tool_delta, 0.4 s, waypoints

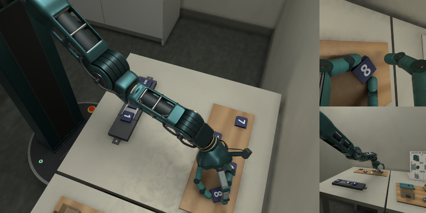R 172 823 285, 19 71 -67, -76 -33 -56, 47, tips 0 -32 152, 28 16 153, -27 16 152. Camera 1606, 0 81 59, 100 0 0

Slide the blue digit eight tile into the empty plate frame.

R493498505499498500490t500505500i494496500m505497501
